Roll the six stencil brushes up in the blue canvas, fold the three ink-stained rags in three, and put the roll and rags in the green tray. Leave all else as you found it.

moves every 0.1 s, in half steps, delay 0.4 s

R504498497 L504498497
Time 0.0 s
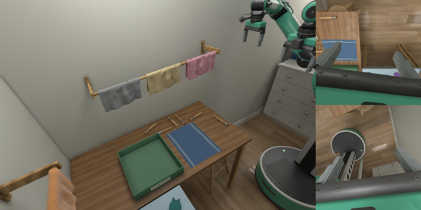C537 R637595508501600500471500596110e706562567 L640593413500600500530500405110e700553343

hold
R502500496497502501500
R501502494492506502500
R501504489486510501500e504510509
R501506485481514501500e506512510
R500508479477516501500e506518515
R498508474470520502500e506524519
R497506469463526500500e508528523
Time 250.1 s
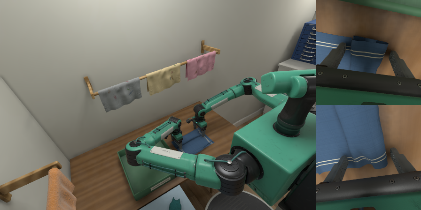C537 R550740461501600500453500589089e636658481 L503740437500600500453500588091e454656363

hold
R503500499499500502492 L503498499500500500492
hold
L501498498502500501492
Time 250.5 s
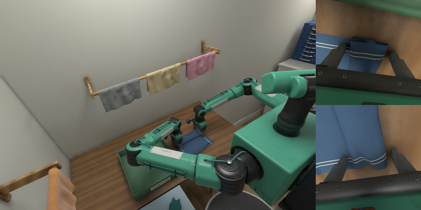C537 R550741461501600500453500589089e636658481 L502740437500600500453500588091e454656363

R501498498500500500492
L501498498500500500492
R501498498500500500492
L503498499500500500492
R503498499502500501495
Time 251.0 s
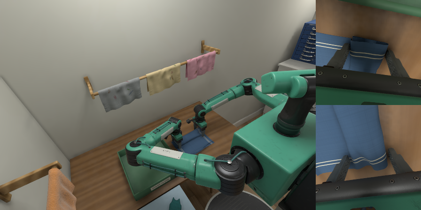C537 R550741461500600499453500588081e637658481 L502740437500600501453500588076e454656362

L503498499500500500497
R503498499500500500500
L501498498
hold
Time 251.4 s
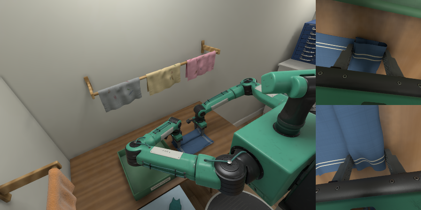C537 R550741461500600499453501588065e637658481 L502740437500600500453500588060e454656362

R501498498500500500492 L501498498500500500492
hold
R501498498500500500492 L501498498499500502492
hold
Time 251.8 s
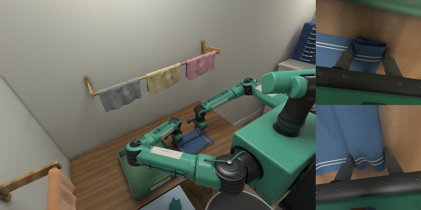C537 R550741461500600500453500588060e637658481 L502740437500600500453500588057e454656362

R502498501500500500496 L502498501500500500497
hold
hold
R501498498500500500492 L501498498500500500492
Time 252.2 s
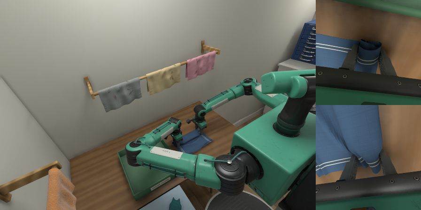C537 R550741461500600500453500588044e637658481 L502740437500600500453500588041e454656363

hold
R501498498500500500492 L501498498502500501492
hold
R503498499502500501496 L503498499500500500497
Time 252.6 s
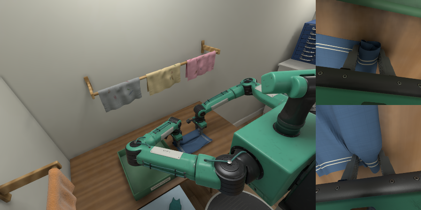C537 R550741461500600500453501588032e637658481 L502740437500600500453500588031e454656363

hold
R503500499500500500497
hold
R501498498
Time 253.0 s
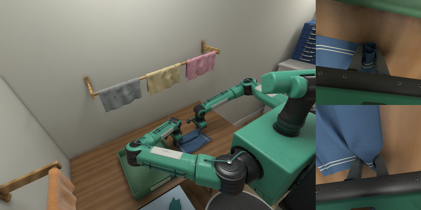C537 R550741461500600499453501588024e637658481 L502740437500600501453499588023e454656362

R501498498500500500492 L501498498500500500492
hold
R503498499500500500496 L501498498500500500495
hold
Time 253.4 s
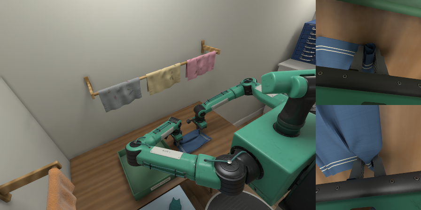C537 R550741461500600500453500588018e637658481 L502740437500600500453500588020e454656363

R503498499500500500497 L501500498500500500497
hold
hold
hold
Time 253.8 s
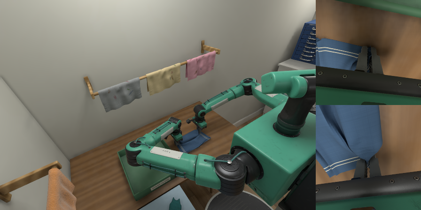C537 R550741461500600500453500588006e637658481 L502740437500600500453500588005e454656362

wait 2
R502496501 L501498498
R502494501 L500494500
R499490502 L502490501499500502500
R499486502502500501500 L501486503
R499484502 L501482503
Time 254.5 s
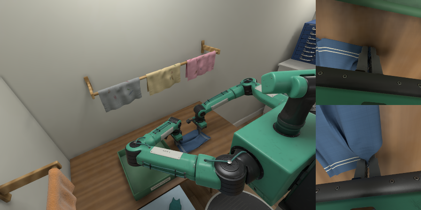C537 R550741461500600500453501588005e637658481 L502740437501600500453500588004e454656362

R499482502 L500482504
R497480505502500501500 L497480505501498503500
R494480506e491484500 L496478507
R492476510504500502500 L492476511505500503500
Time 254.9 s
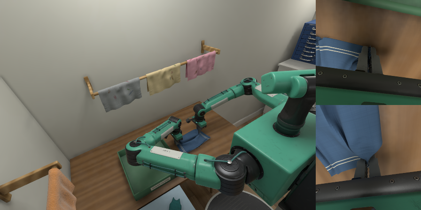C537 R549739462500600500453500588005e637657481 L502738438500600500453500588004e454655363

R488472514507500504500 L488472514507500504500
R485470515507500504500 L487470516507500504500
R485470515507500504500 L484470516507500504500
R484470516509500505500 L484470516509500505500e497482496
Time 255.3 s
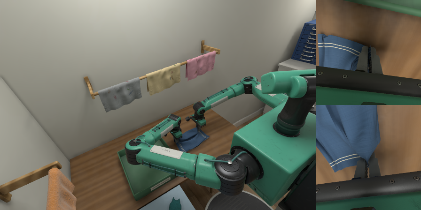C537 R548735463500600501453499588005e636654482 L502735439499600500453499588004e454654363

R484470516509500505500 L484470516509500505500
R487470516509500505500 L487470516507500504500
R487470516509500505500 L487470516507500504500
R484470516509500505500 L485470519509500505500
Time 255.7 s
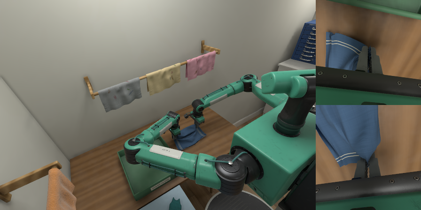C537 R545729466497600506453493588005e635650482 L498729443496600506453493588004e454651362

R483470518509500505500 L483470518509500505500
R484472521509500505500 L482472520509500505500
R483474523509500505500 L484476521509500505500
R483476523509500505500 L485478524511500506500
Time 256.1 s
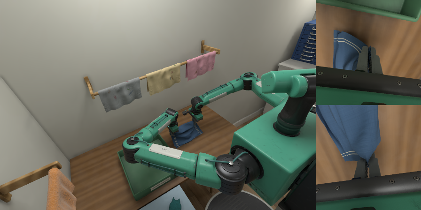C537 R541723470494599512454486588005e634647481 L495722446493599511453487587004e453647361

R483476523511500506500 L484476525511500506500
R482478524511500506500 L483476523511500506500
R482478524511500506500 L483476523511500506500
R485478524509500505500e490486497 L483476523509500505500e503488504
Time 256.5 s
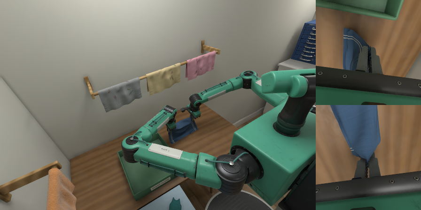C537 R537717476490598520454478586005e632643481 L490716452489598519454478586004e453645361

R486478522508500507500 L486478522509500505500
R490482515506500506500 L491484516507500504500
R495488509505500503500 L495488509505500503500
R498492504 L498492504
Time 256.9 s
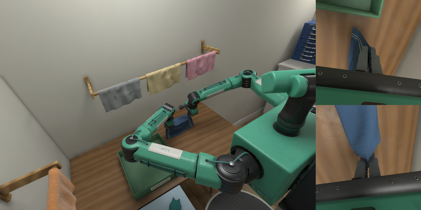C537 R533713481487596526455471584005e631641481 L486712457486596525455471584004e453644361

hold
R503498499
hold
hold
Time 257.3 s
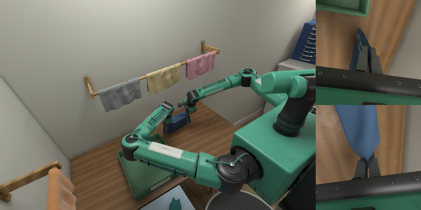C537 R530709485484594531456465583004e629639480 L483709461483594530456465583004e453642361

hold
hold
hold
hold
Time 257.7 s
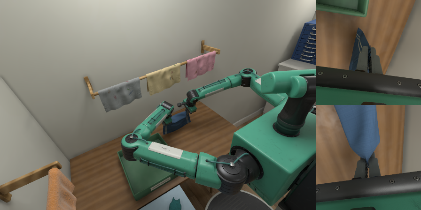C537 R530709485484594531456465583004e630639480 L483709461483594530456465583004e453642361

hold
hold
R504502497498500499500 L503502499498500499500
R502506496 L504506497
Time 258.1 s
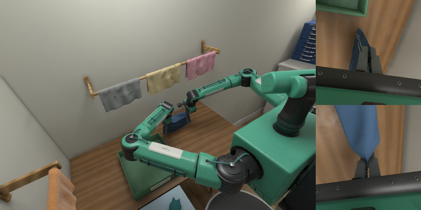C537 R530709485484594531456465583004e630639480 L483709461483594530456465583004e453642361

R503514495496500498500 L504512497496502498500
R506518494495502497500 L506518494495502497500
R507520492492502498500 L507522492493500496500
R507522488492500498500 L508522489493500496500
R509520484493500496500 L510520485495500497500
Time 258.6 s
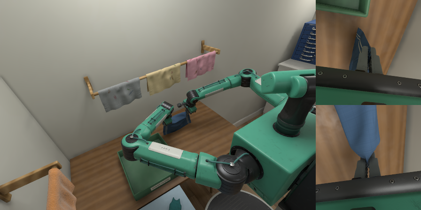C537 R530711484485595529456467583004e629640480 L483711460485595529456468584004e453643361

R510518482495500497500 L510518482495500497500
R511518483495500497500 L508518481493500496500
R511520483493500496500 L510520482493500496500
R511520483493500496500 L511518483495500497500
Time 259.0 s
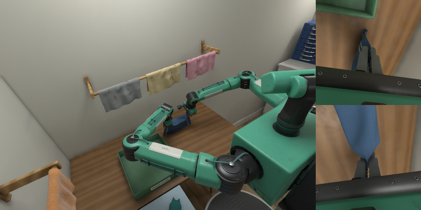C537 R531716482487596524455473585004e629643480 L485716459487596524455473585004e454645362

R511518481495500497500 L512518482495500497500
R513516480495500497500 L512516482493500496500
R513516480493500496500e498510499 L512516482493500496500
R512516482493500496500e498510499 L512516482493500496500
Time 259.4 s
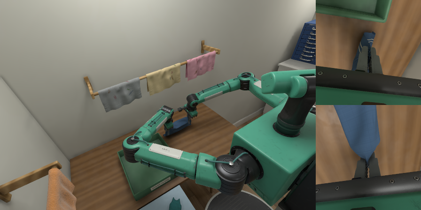C537 R533721479490598519455478587004e629646480 L486720455490598519454478586004e453647362

R511518481493500496500e498510499 L511518479493500496500
R511518481493500496500 L511518479494500499500e501504503
R511514481495500497500 L511514481494500499500
R513516480494500499500 L512512482493500496500
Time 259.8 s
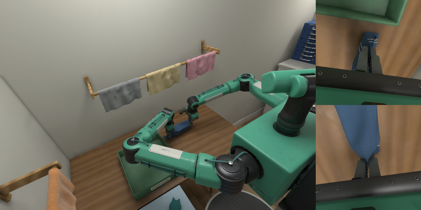C537 R535725475493599514454484587004e629648480 L488724451493599514454484587004e453649362

R513516480494500499500 L513516480493500496500
R513516480495500497500 L511516479495500497500
R512514482495500497500 L511514479496500498500
R512514482495500497500 L513514480496500498500
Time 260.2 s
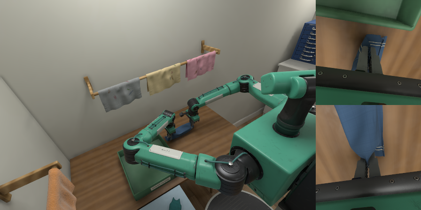C537 R537729470495599509454490588004e629651480 L491729446495600509453490588004e453650361

R513514480495500497500 L513514480495500497500
R513516480496500498500 L511514481495500497500
R511516481496500498500 L511516481495500497500
R510516482495500497500 L510516482
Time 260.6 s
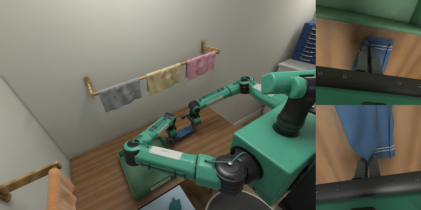C537 R539733466497600505454494588004e630653480 L493732443497600506453494588004e453652360

R510514485 L509514484496500498500
R509510487496500498500 L509510487496500498500
R507506492 L508506490
R502502496
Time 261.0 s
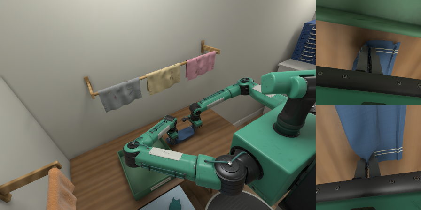C537 R542737462499600501453498588004e630657480 L495737438499600502453498588004e453654359

hold
hold
R503498499
hold
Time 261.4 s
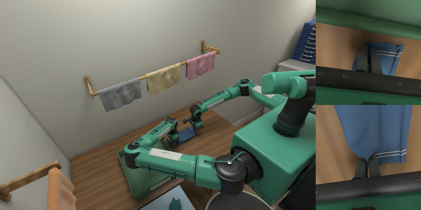C537 R543739460500600500453500588004e630658480 L496739436500600500453500588004e453655359

R503498499500500500510 L501500498500500500510
R503498499500500500503 L501500498500500500503
R503500499500500500513 L503498499500500500510
hold
hold
